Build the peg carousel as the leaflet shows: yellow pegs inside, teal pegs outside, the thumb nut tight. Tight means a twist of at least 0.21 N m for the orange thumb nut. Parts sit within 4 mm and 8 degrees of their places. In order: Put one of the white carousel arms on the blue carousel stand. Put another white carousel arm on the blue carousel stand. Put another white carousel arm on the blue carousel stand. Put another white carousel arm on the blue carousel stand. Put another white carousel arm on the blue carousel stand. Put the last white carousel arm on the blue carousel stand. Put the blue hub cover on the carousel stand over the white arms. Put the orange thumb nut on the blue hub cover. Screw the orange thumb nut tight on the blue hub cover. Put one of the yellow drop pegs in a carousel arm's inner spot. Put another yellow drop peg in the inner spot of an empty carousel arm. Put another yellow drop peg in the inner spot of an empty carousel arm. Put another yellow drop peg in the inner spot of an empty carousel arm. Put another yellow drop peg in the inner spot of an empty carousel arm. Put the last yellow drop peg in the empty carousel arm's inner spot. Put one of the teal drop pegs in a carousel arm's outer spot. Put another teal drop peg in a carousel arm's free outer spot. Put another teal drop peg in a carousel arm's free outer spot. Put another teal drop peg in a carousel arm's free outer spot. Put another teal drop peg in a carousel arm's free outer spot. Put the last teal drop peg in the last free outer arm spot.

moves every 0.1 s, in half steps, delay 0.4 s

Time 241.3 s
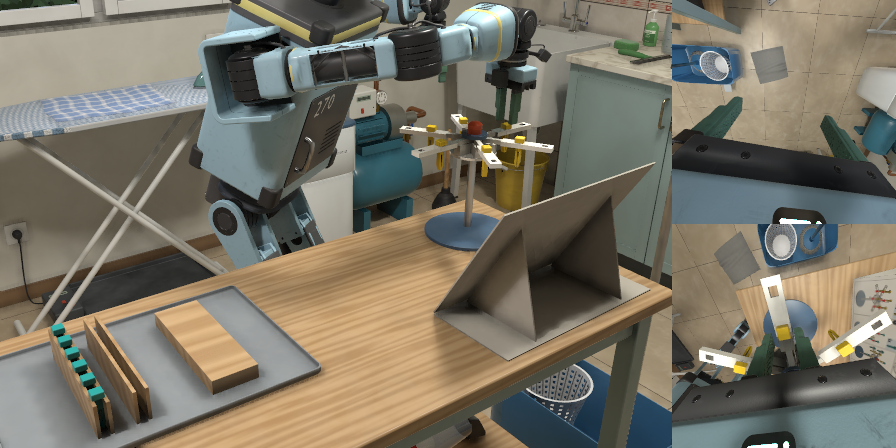C525 R593624659500600500559500419029e536576606 L568637793499600500458500591110e499594823

R402496412e427492393
R402500412
R400502413
R400502413
R401502411498502501500
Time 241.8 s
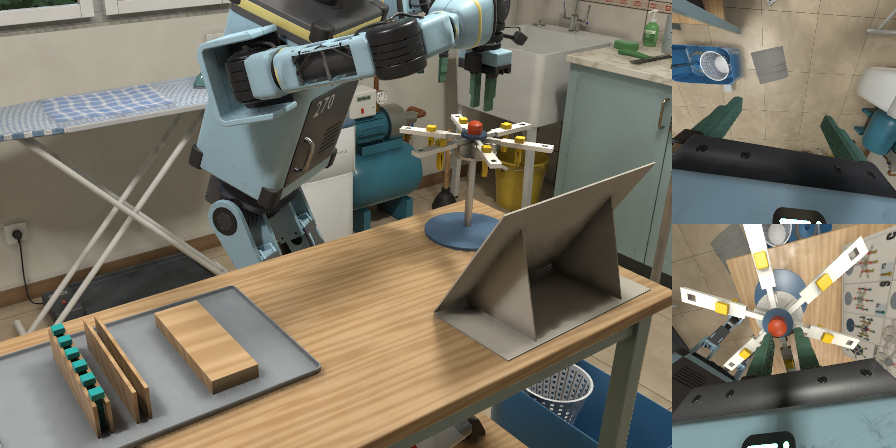C525 R573617640500600500559500419029e521571578 L568637792499600500458500591110e499594823

R401502411
R399502411
R399500411e372516447
R402500412501500502504
R399502411
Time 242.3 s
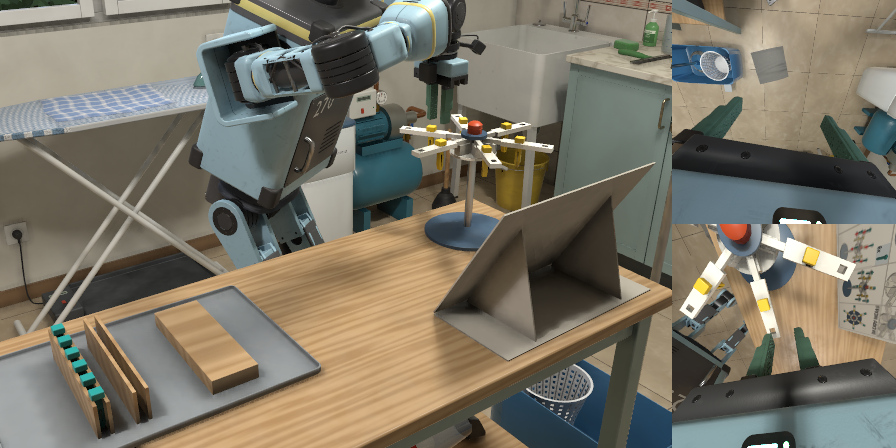C525 R546617616501600500558499419029e495574555 L568637793499600500458500591110e499594823

R399502411499500503500
R401500411499500503497
R399502411
R396506415
R396510419498502501500
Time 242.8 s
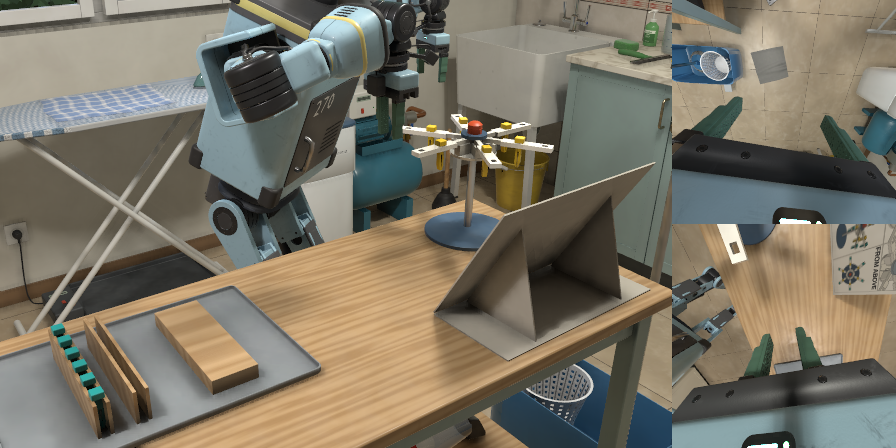C525 R520617592501600500558500419033e458582544 L568637793499600500458500591110e499594823

R393514422
R390520427e378546562
R388528432e381536578
R388534439499500503500e384506591
R385536442e389472605
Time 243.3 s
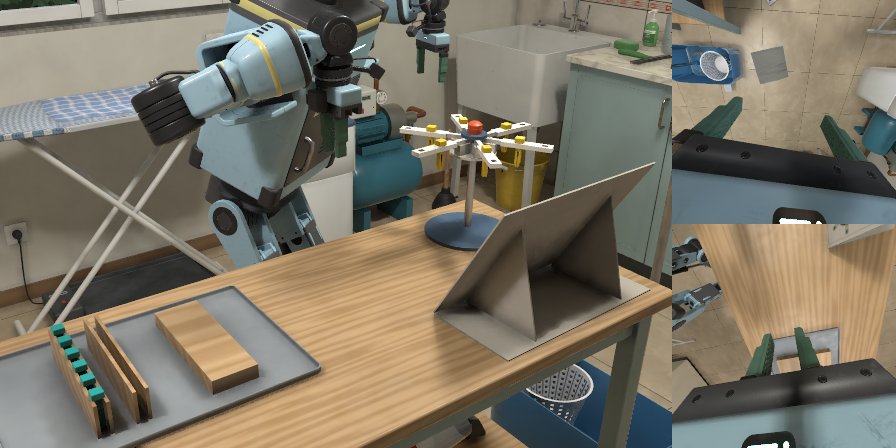C525 R493618570501600500558500418030e419592552 L568636793499600500458500591110e499594823

R383536447e405452612
R383536447e423444609
R385538448498500501505e446468592
R385538447e461494574
R385540448e474512556
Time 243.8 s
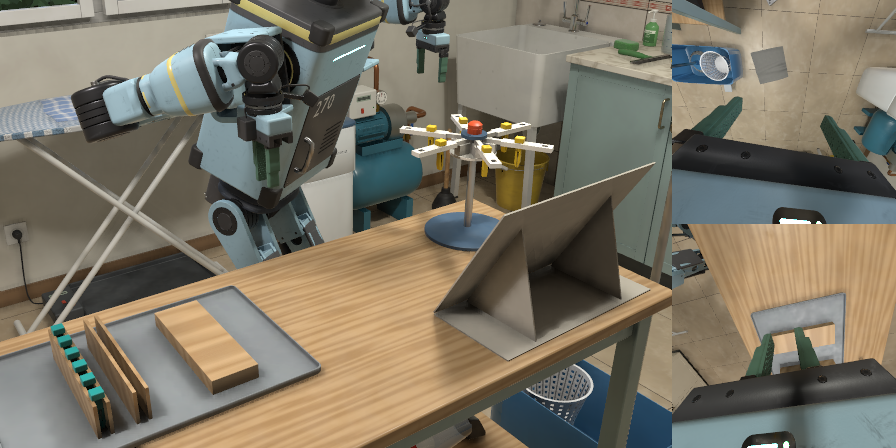C525 R460628552500600501558500418030e389592578 L568636793500600500458500591110e499594823

R385542448499502503497e480512546
R388542451e486512533
R388540451e491512522
R386540450e494514513
R385542448e500516500
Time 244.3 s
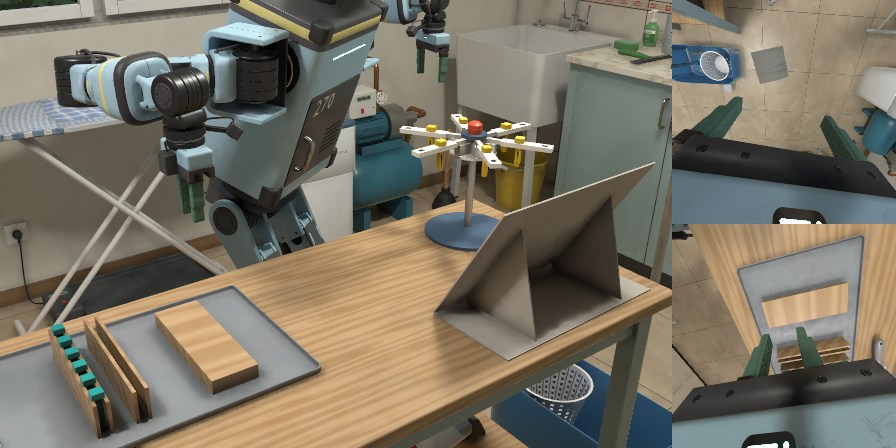C525 R429638538500600500557500418034e379589597 L568637793499600500458500591110e499594823

R390546449e503518490
R395556451e508522480
R405566456e511528471
R430574466e511532472
R456576478e511534477
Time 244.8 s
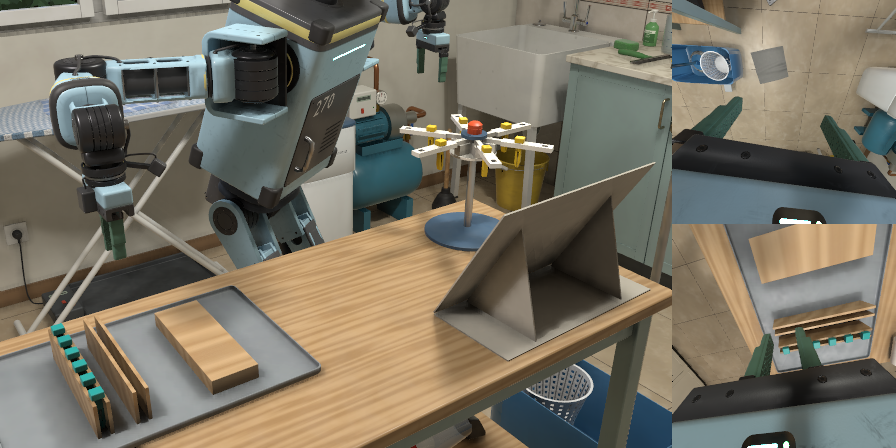C525 R398650524500600500557500418032e378593599 L568637793499600500458500591110e499594823

R481562488
R498544494
R503524497
hold
R502502499
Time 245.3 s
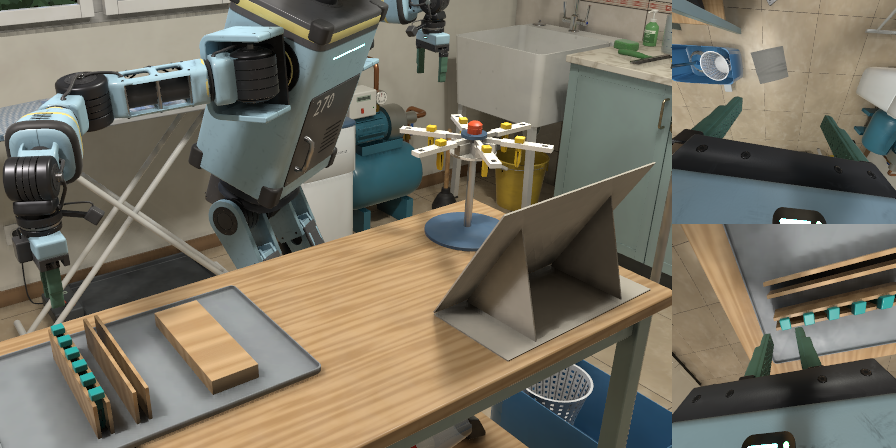C525 R381666517500600500557500418032e381600593 L568637792499600500458499591110e499594823

hold
hold
hold
hold
R504508499
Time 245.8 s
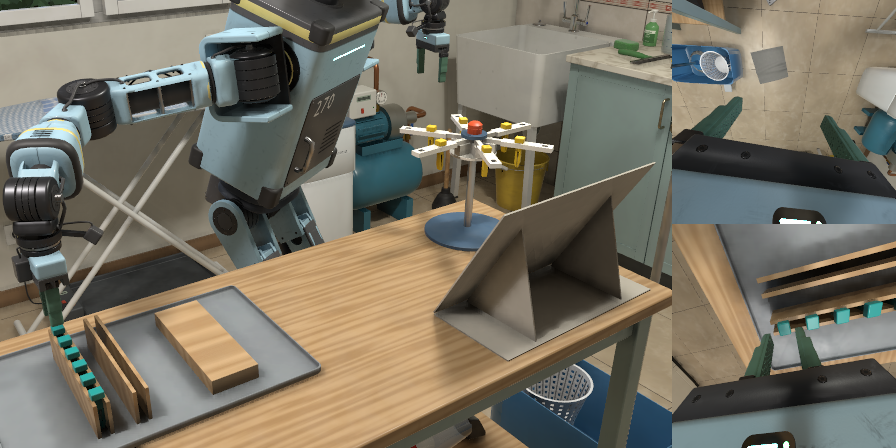C525 R382671516500600500557500418032e381601593 L568636793499600500458499591110e499594823

R506518500
R504522501
R502522499
R500520500
R500516500500500500477
R500508500
R500504500
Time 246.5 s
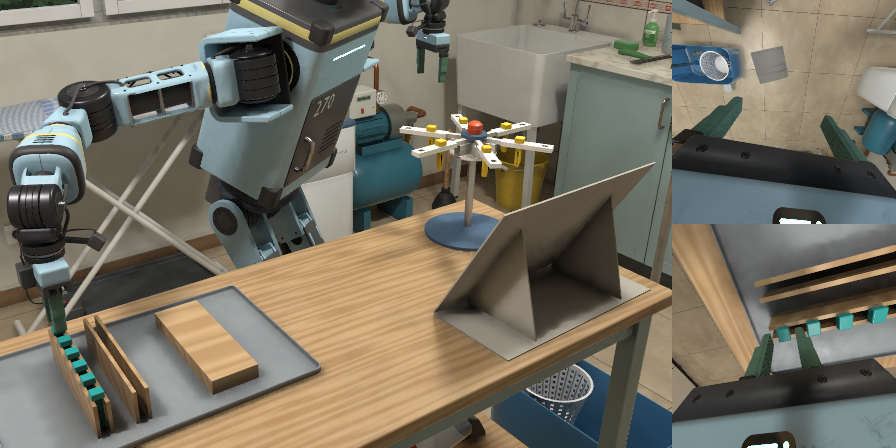C525 R382675516500600500557500418032e382603592 L568636793499600500458499591110e499594823

hold
hold
hold
hold
R500476500e498498505
R500444500
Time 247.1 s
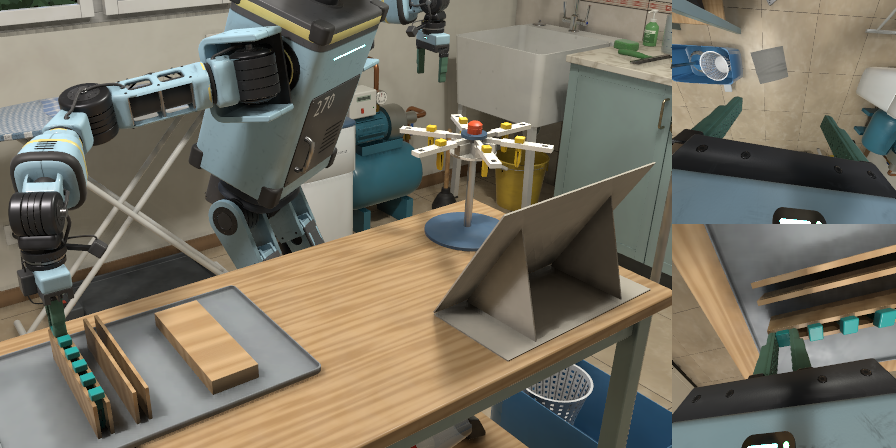C525 R382677516500600500557500418017e382604592 L568637793499600500458500591110e499594823

R503412503
R511394507e491454512
R537394520e489458521
R566406533e489462528
R589424546e489468529
R603438554e492478524
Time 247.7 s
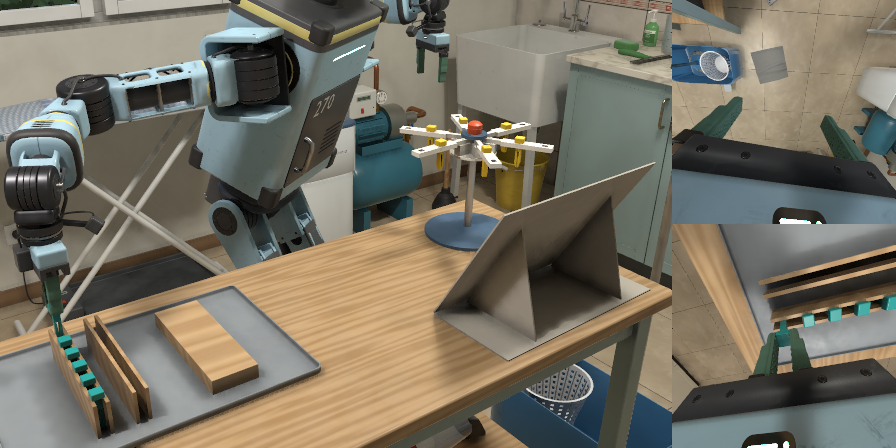C525 R383660517500600500557500418017e380597594 L568636793499600500458499591110e499594823

R607450559e494482519
R609456560e499484509
R613458559501498497500e502486499
R613458559e504486488
R613458559e508486476
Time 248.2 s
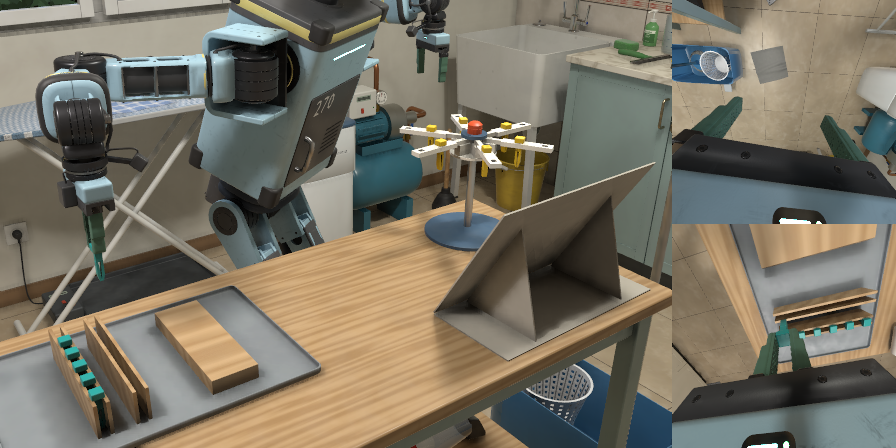C525 R406640529499600499557500418017e378589602 L568636793499600500458499591110e499594823

R611458559e515486465
R611458559e521486452
R612458561e529484438
R611458559
R613458559e549462425
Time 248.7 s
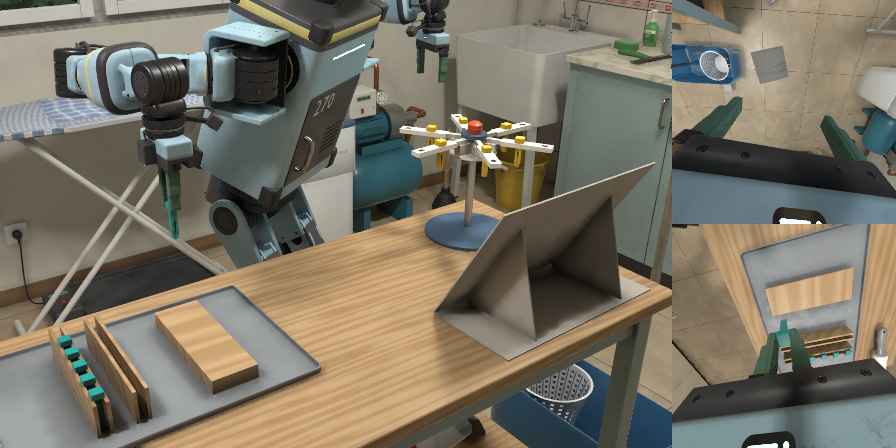C525 R435628545499600499558500418017e379585598 L568637793499600500458499591110e499594823

R614458561501498497500e565460416
R613460563503498497500e581482402
R602466558e592508396
R593474555e608528394
R572482546e608540411
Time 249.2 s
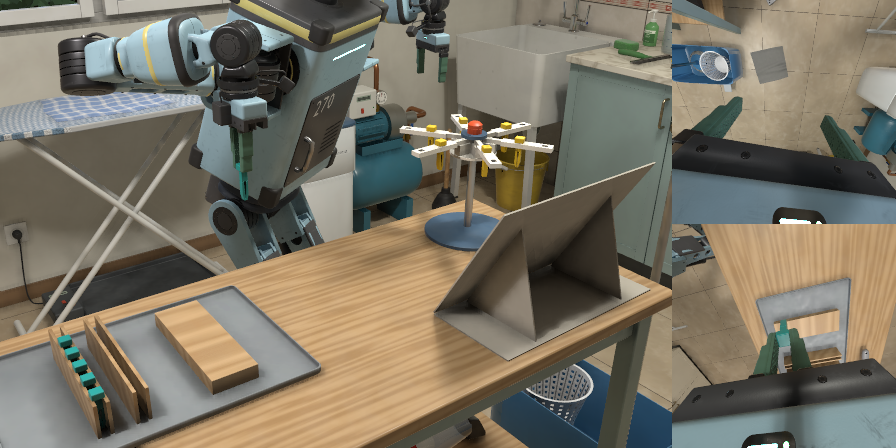C525 R467616563499600499558500419017e391577578 L568636793499600500458499591110e499594823

R545490530e580540441
R526494518
R518496515
R518498515
R519498512502500499500
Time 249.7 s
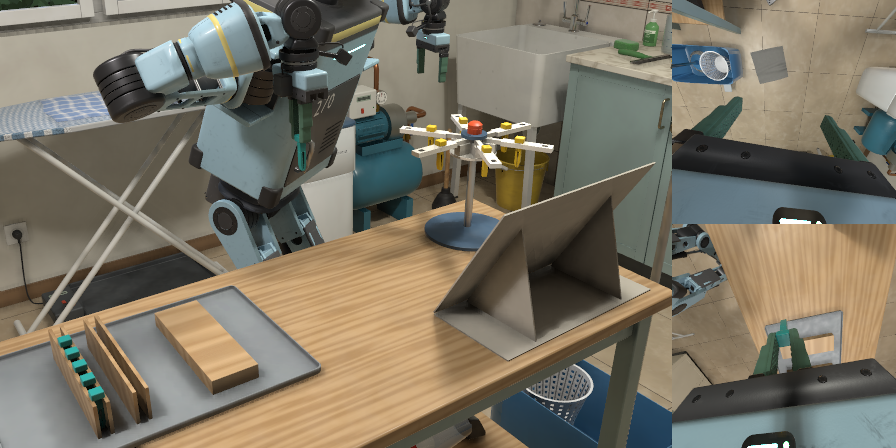C525 R486610574500600500558500419017e416584555 L568637792499600500458499591110e499594823

R519498512
R520496514e542516480
R520496514e538502486 Le500496500
R520496514e529492492 Le499498498
R518496515
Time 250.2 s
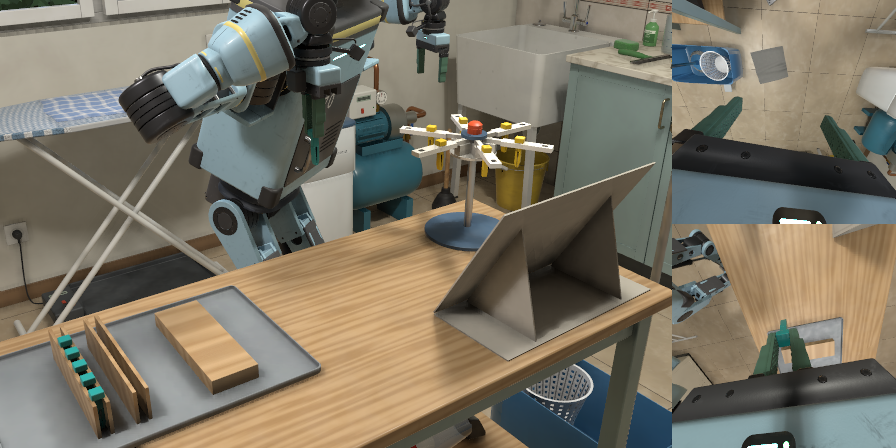C525 R491609578500600500558500419017e427589549 L568637793499600500458499591110e499594823

R525492521
R554492544
R587498568503498501500e641484483
R603498584e652464495
R603498588e635442512
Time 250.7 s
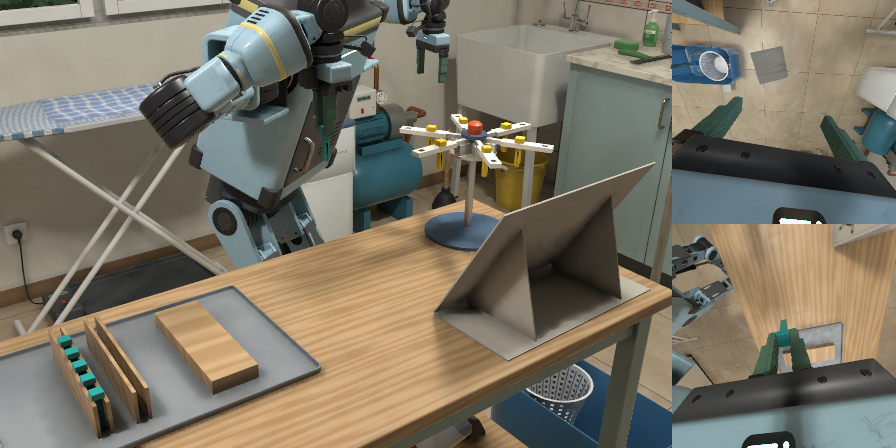C525 R497608582500600500558500419017e437589546 L568636793499600500458500591110e498594823

R598498588e625438527
R597500586e625454537
R599504585e618456548
R597508584e607462554
R581522570e587486547
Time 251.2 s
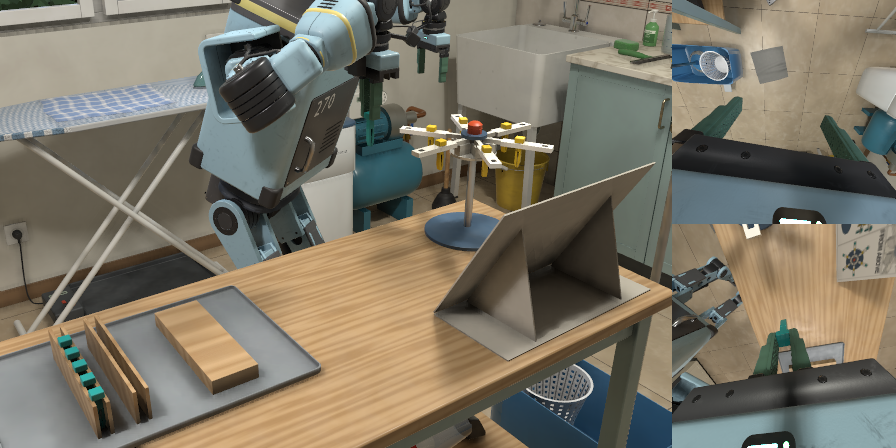C525 R521607603499600500559500419017e474578547 L568637793499600500458499591110e499593823

R559532551e562502535
R532540524e534516517
R511538507e511522500
R500522500
R500510500
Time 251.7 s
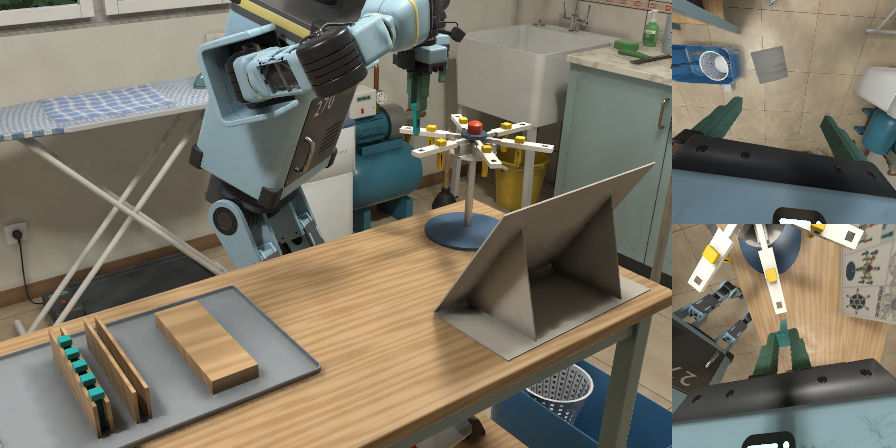C525 R544613623499600499559500419017e500571559 L568637793499600500458499591110e498593823

hold
hold
hold
hold
hold
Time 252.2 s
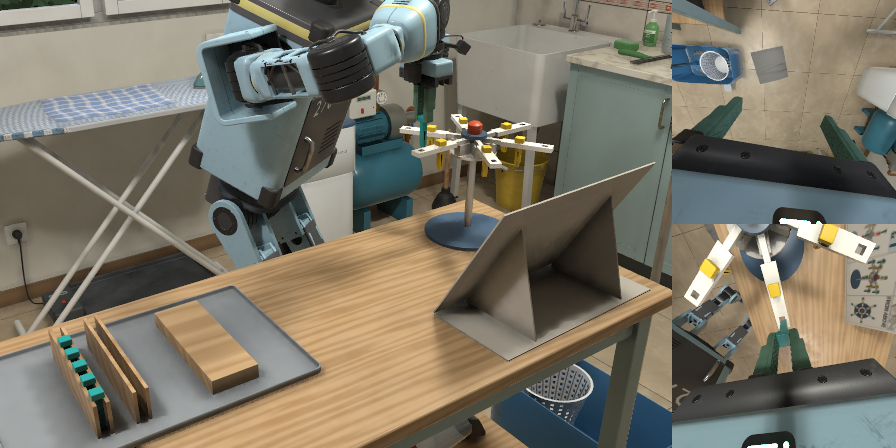C525 R544617623500600500559500419017e502575559 L568637793499600500458500591110e498594823

R496502501
R495506504
R497510503
R499514503
R500514500
R500512500
R500508500
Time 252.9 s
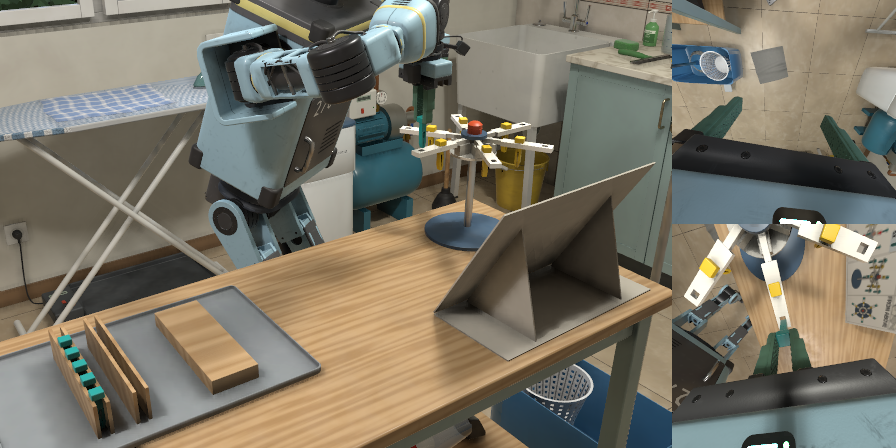C525 R544618624500600500559500419017e502575559 L568636793499600500458500591110e498594823

hold
hold
hold
R500514500
R502528499
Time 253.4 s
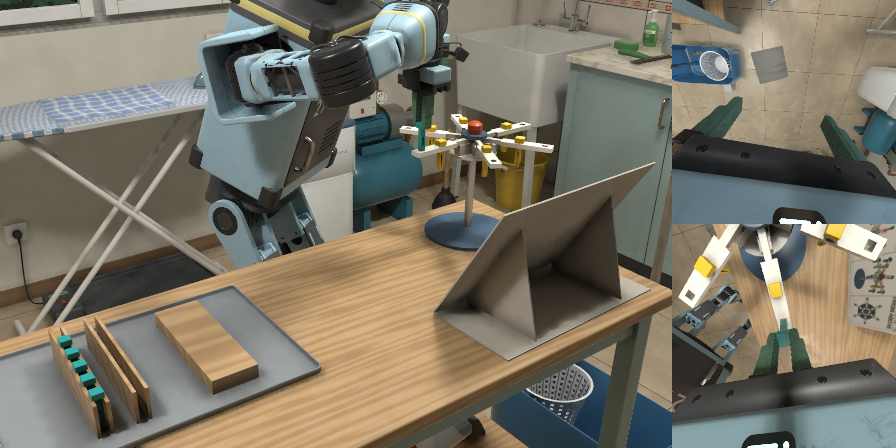C525 R544621624500600500559500419017e502577559 L568636793499600500458499591110e498594823

R500538500
R500540500
R500538500
R500530500
R500520500
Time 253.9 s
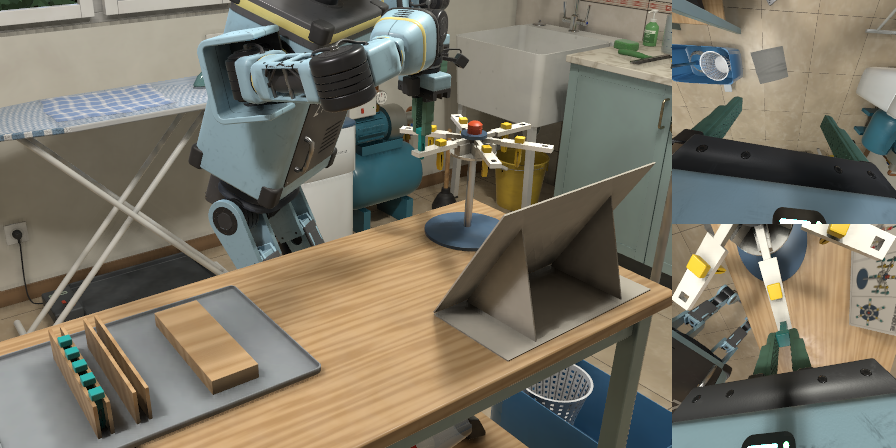C525 R544627624500600500559500419017e503579558 L568637793499600500458499591110e498594823

R500512500500500500515
R500506500500500500512
hold
hold
hold
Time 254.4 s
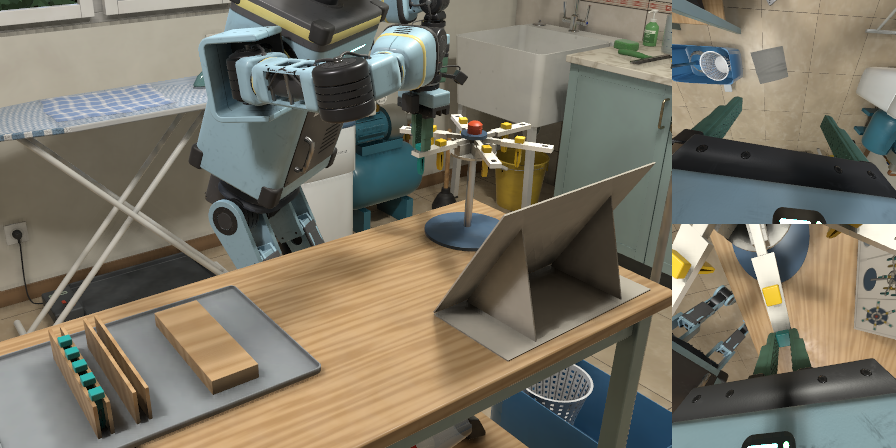C525 R544633624500600500559500419032e503583558 L568636793499600500458500591110e498594823

hold
R495478493
R485458482
R461460452e443478472
R439478422e404492452
R426490403
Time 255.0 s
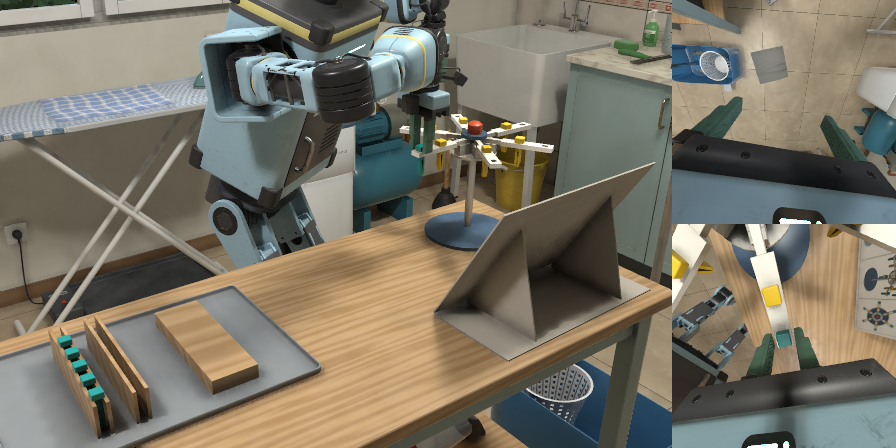C525 R543632623500600500559500419029e502583557 L568637793499600500458499591110e498594823

R420496399
R417498396498500501500
R418500398
R418500398
R418502398
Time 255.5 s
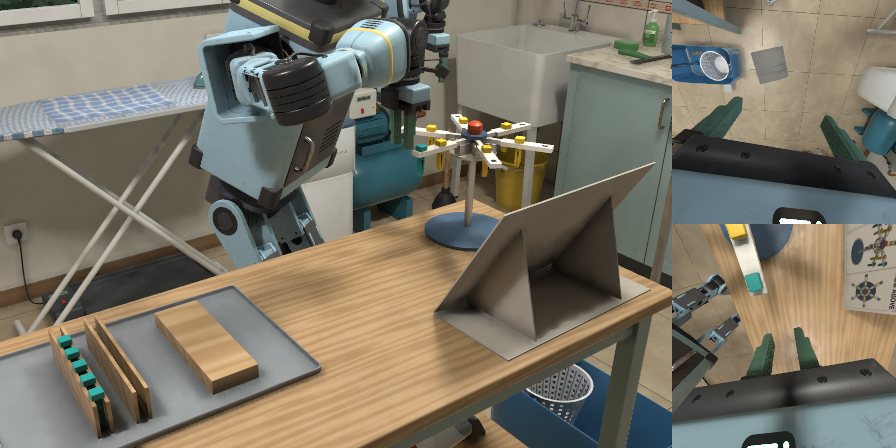C525 R528626603500600501559500419029e476583546 L568636792499600500458500591110e498594823

R414504399498502501500
R409508403
R406512411
R399516416499500503505e380526555
R395520423e389532564
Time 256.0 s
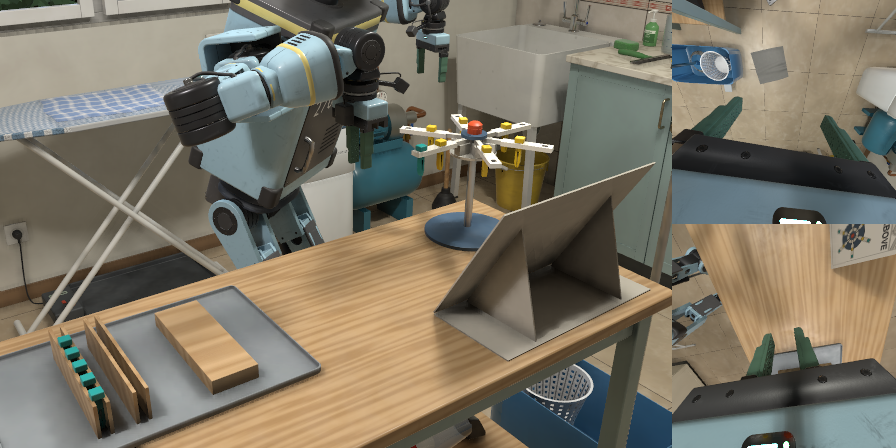C525 R506626576501600501559500419029e436590546 L568637793499600500458500591110e498594823

R394524432498500501496e401522573
R390530438e402498583
R386530439498502501500e411478588
R387528441498502501500e428484582
R387530441e447500571
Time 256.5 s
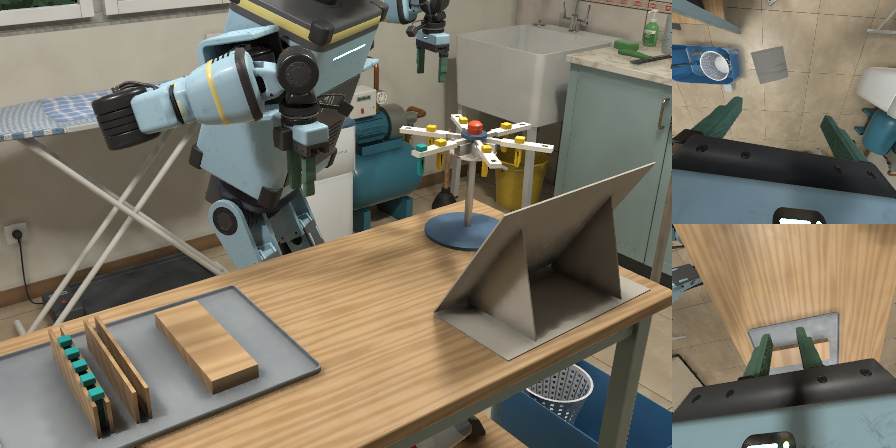C525 R476632553500600501558500419030e404596562 L568637792499600500458499591110e498594823

R387530441e456506565
R385530442498500501504e469506554
R386530444e477506542
R388530443499500503497e484506531
R389532443e492504518
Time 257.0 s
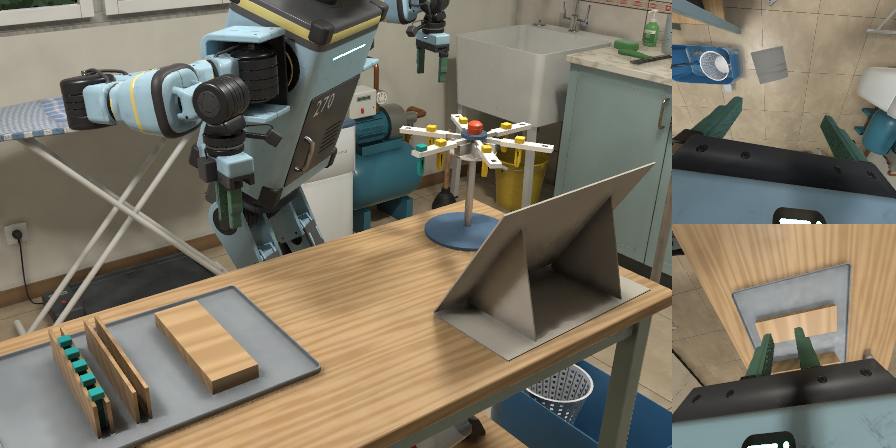C525 R448639538501600500558500418030e386594583 L568637793499600500458500591110e498593823

R389532443e495506510
R388532443500502500500e500506500
R389536443e505508490
R396546444e510512481
R406556447e516518473
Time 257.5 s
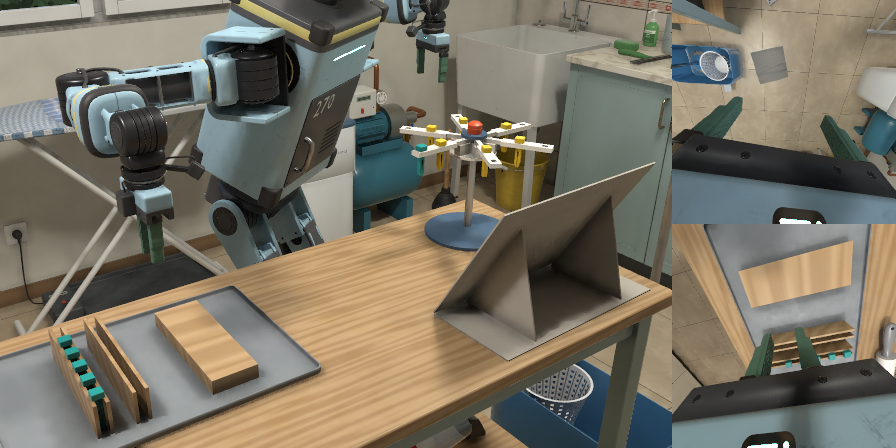C525 R414649521500600501557501418031e382596591 L568636793499600500458500591110e498594823

R430568460e518524472
R456572473e515526477
R479560484e510520488
R495542493e506516493
R503524497
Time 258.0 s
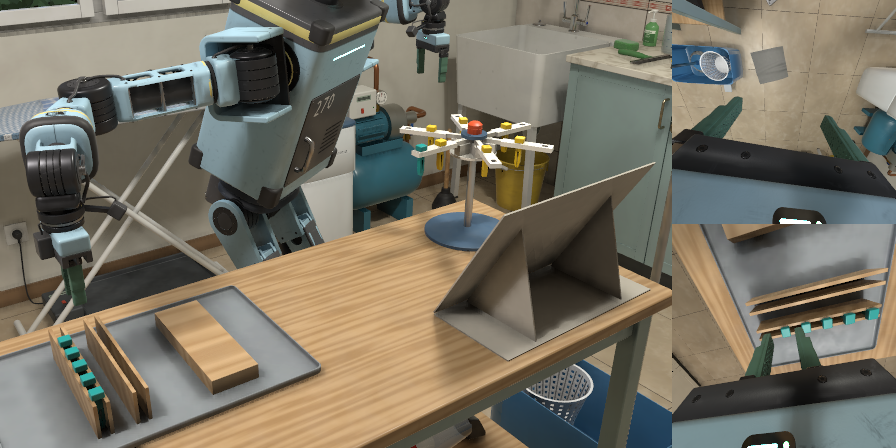C525 R391661510501600501557501418031e384600586 L568637792499600500458500591110e499594823

hold
R502502499
hold
hold
hold
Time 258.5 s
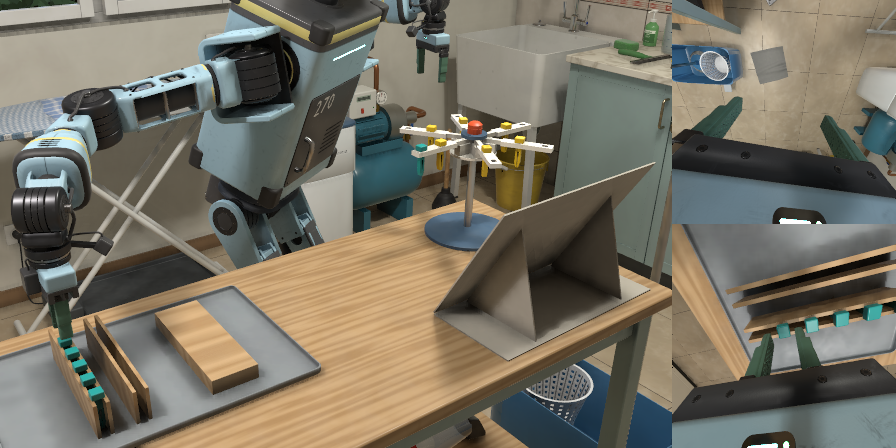C525 R388671508500600500557500418031e386604584 L568636793499600500458500591110e499594823

hold
R500508500
R498516501
R498520501
R500518500
R500516500
R500514500
hold
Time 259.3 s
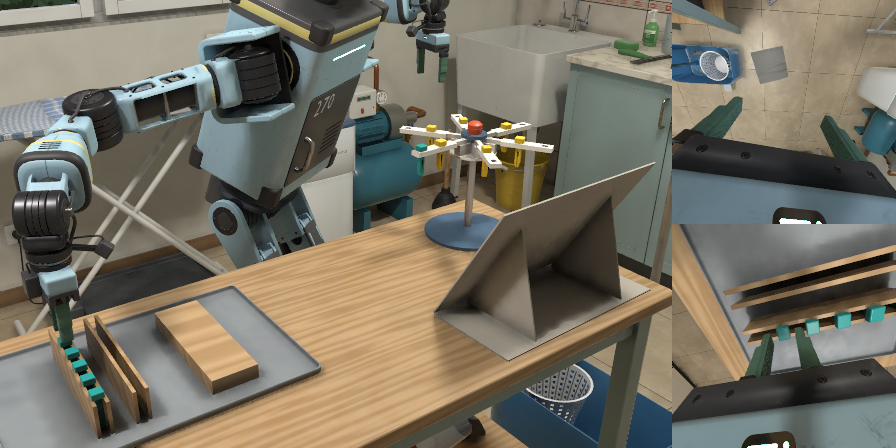C525 R388674508500600500557500418031e386605584 L568637793499600500458500591110e498594823

hold
R500500500500500500478
hold
R500502500
hold
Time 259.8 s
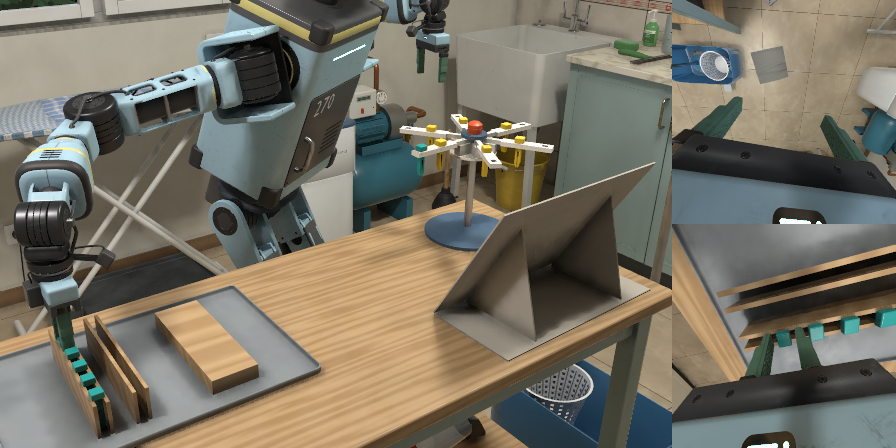C525 R388677508500600500557500418031e387606583 L568636793499600500458499591110e498594823

hold
hold
R499474498
R500444500e493482509
R503414503500502500500e490472512
R511394507500504500500e488462515
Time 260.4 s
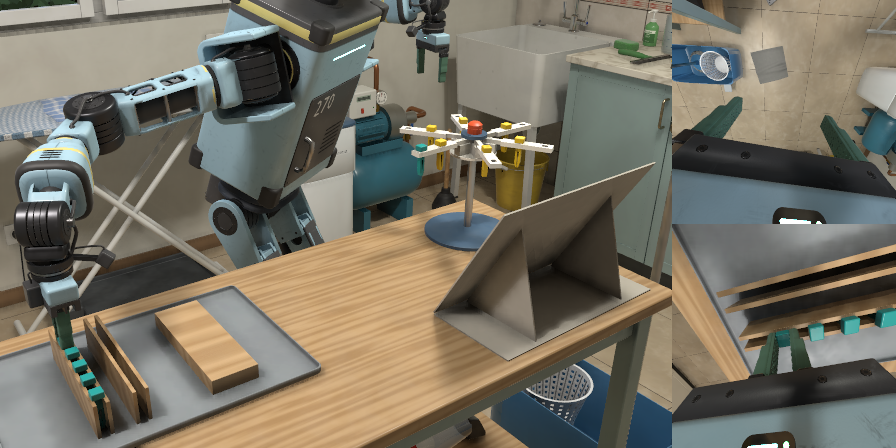C525 R388677508500600500557500418017e387606583 L568637793499600500458500591110e498594823

R538396522500506500500e484460525
R566408540500508500500e481468530
R588426553500510500500e483478534
R599444562502512499500e487486528
R607456565502514499500e492490518
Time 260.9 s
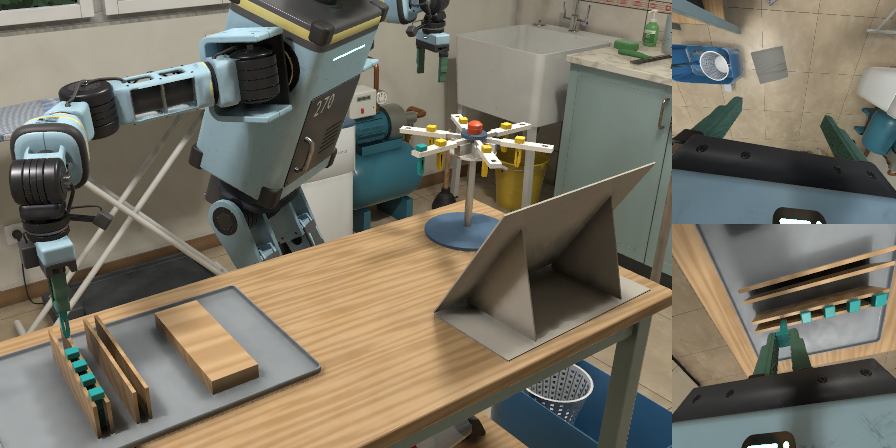C525 R392655510500600500554500416017e384597587 L568636793499600500458499591110e498594823

R610462566501516497500e495492510
R610464566501516497500e500492500
R610464566501516497500e506492487
R610462568504516499500e511490477
R610462568502518499500e517466470
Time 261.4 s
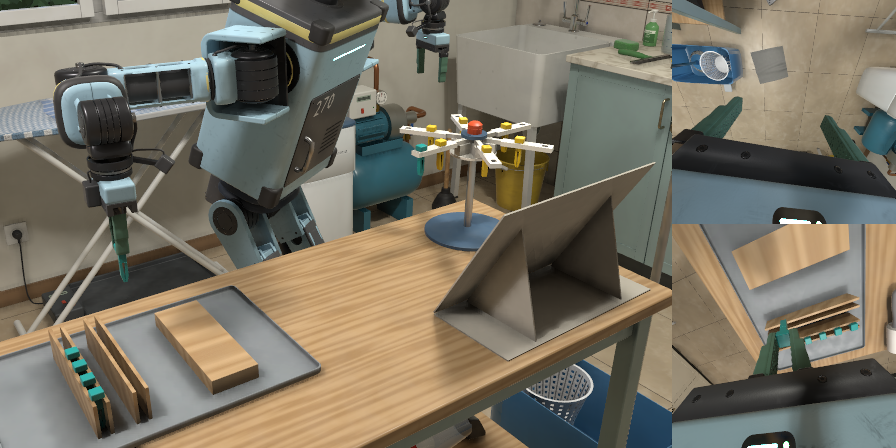C525 R420638528500600499543499410017e380593594 L568637793499600500458499591110e498593823

R610464566502518499500e520460463
R612464568501518497500e530466448
R611464566501520497500e540462441
R612462568501520497500
R611464570504520499500
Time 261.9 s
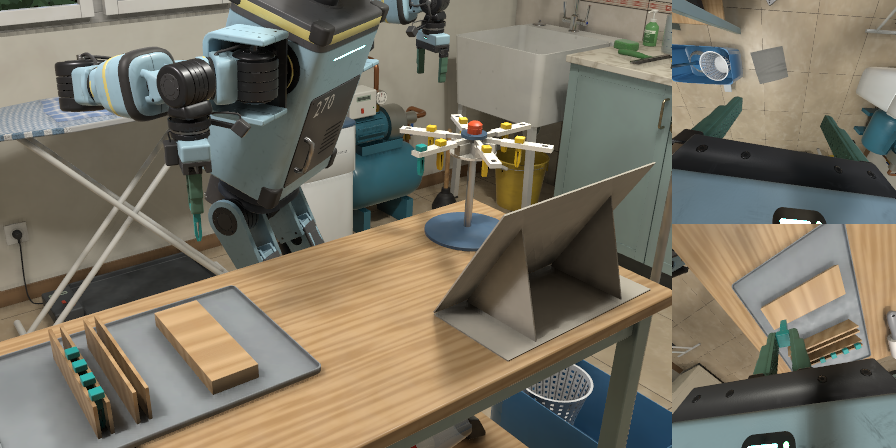C525 R446629544499600499530499405017e384587588 L568636793499600500458499591110e498594823

R608464569504520499500
R602468563501518497500
R597470560501518497500e622538402
R591472562504518499500
R589472568504516499500
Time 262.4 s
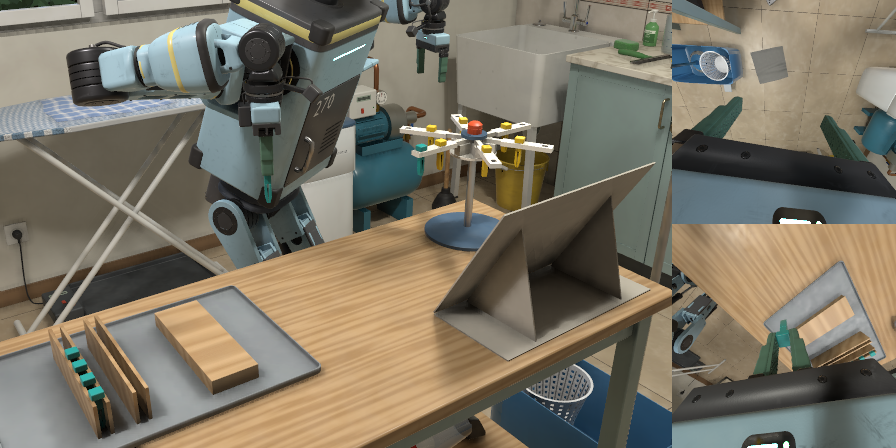C525 R475619562499600499512500401017e400581567 L568637793499600500458499591110e499594823

R586476577502516499500e668528442
R584480590503518501500e669498466
R580482603500520500500e661470486
R571488612502520499500e639450502
R562492616502518499500e627434520
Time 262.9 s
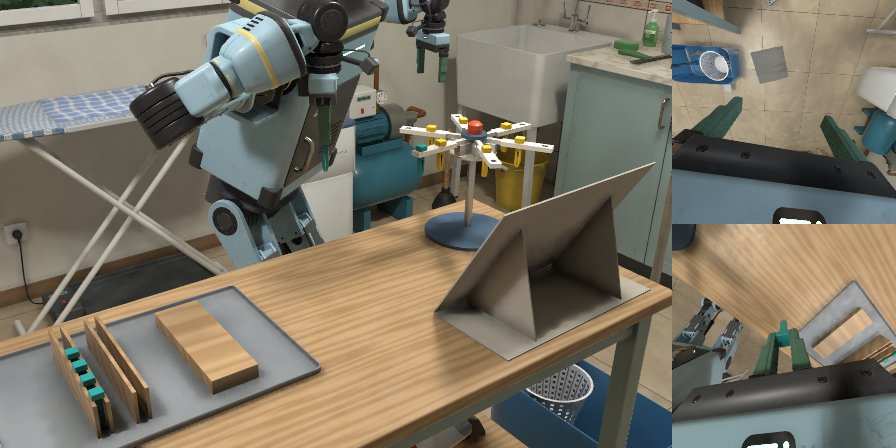C525 R499611580500600500496500400017e439592545 L568636792499600500458499591110e499594823

R557496620502518499500e629438533
R554500623502518499500e634452547
R554502623504516499500e628460558
R554500623504514499500e621458573
R551502622504514501500
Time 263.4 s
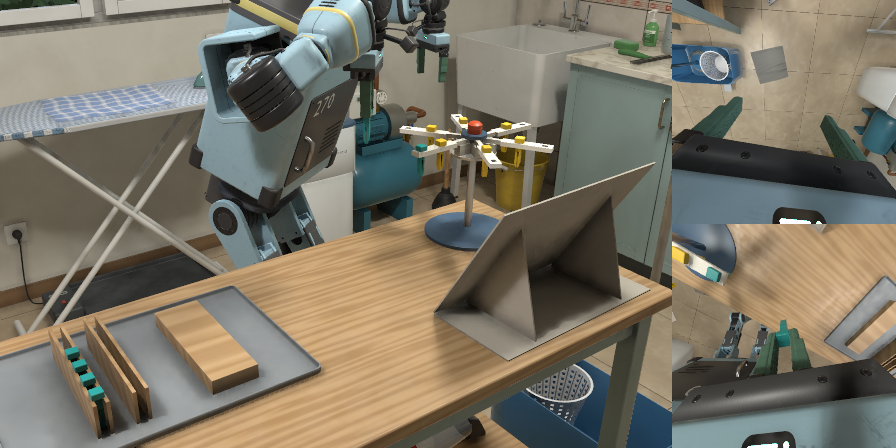C525 R518608612500600499477498403017e478578548 L568637793499600500458499591110e499594823

R552498624504514499500
R553504621504512499500
R548512614502510499500
R540526592502508499500
R528538564
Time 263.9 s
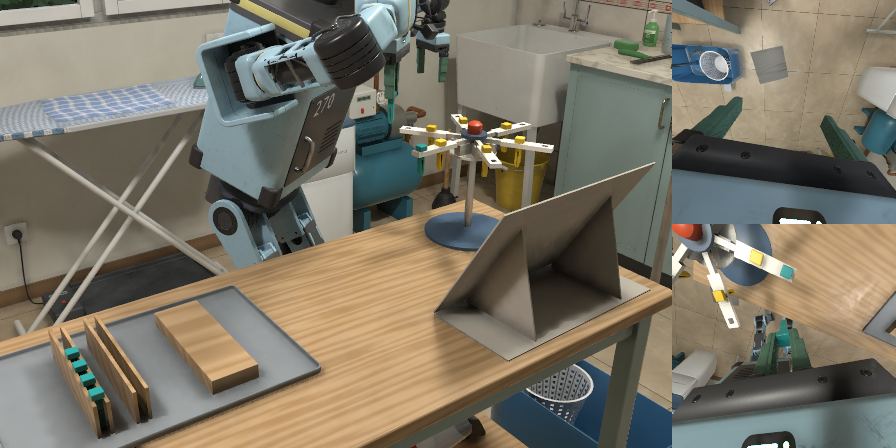C525 R531608641500600499466499406017e511567568 L568636793499600500458499591110e499593823

R515540531504502499500
R505532507
R501520497
hold
hold
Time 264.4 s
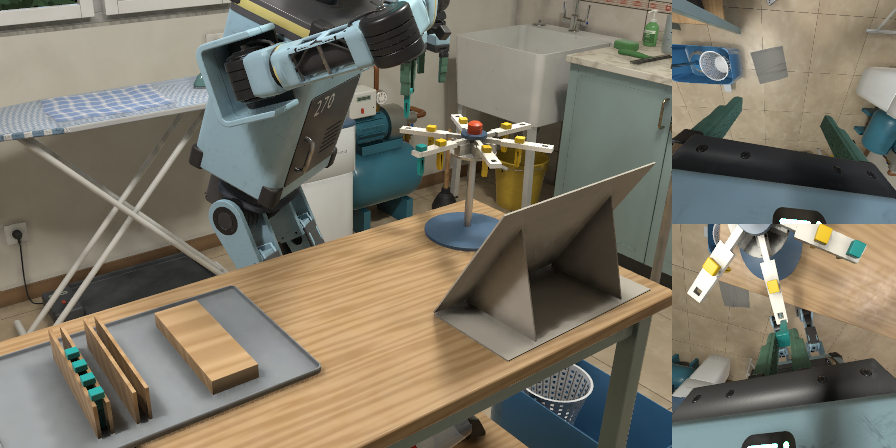C525 R539615662500600499460499408017e525567587 L568637793499600500458499591110e499593823

hold
R500500500
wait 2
R502502499
R504504499
R504508499
R502510499
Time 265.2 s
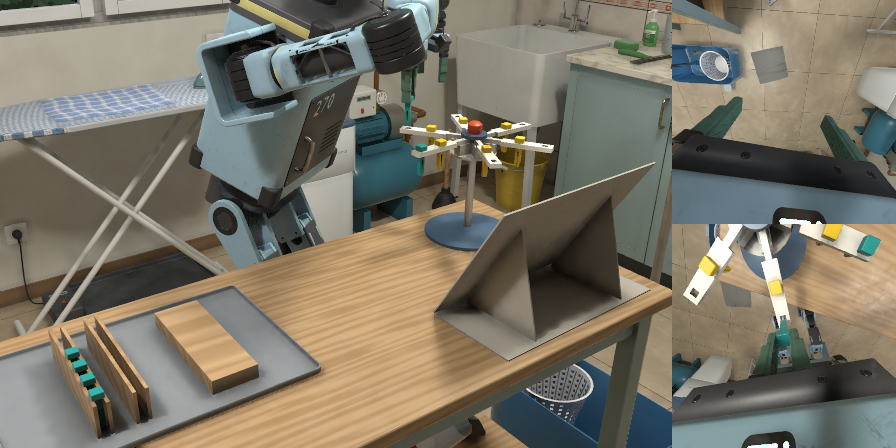C525 R539618662500600500460500408017e526569586 L568636793499600500458500591110e498594823

R500510500
R500512500
hold
hold
hold
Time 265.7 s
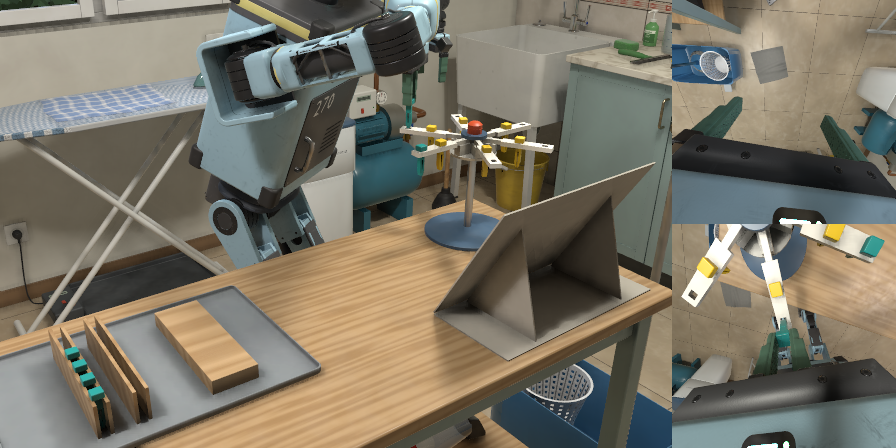C525 R540620662500600500460500408017e526570586 L568636793499600500458499591110e498594823

R500514500
R500530500
R501540502
R501542502
R500536500
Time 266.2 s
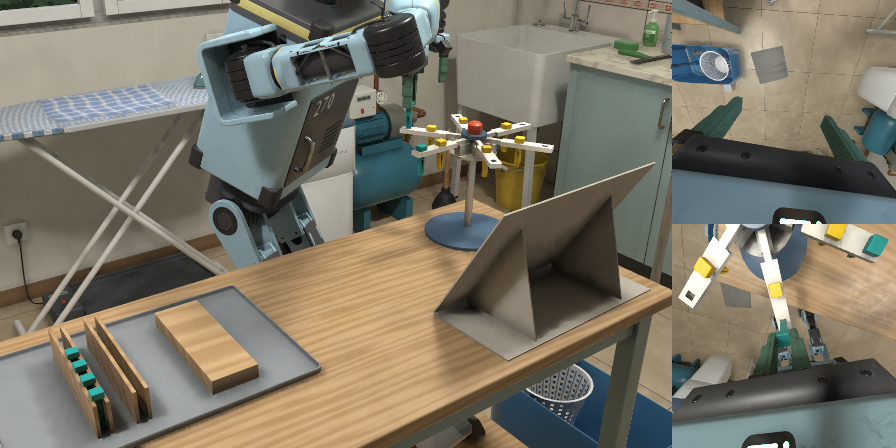C525 R540622662500600500460500408017e526571586 L568636793499600500458500591110e498594823

R500530500
R500520500
R500512500500500500514
R500506500500500500512
hold
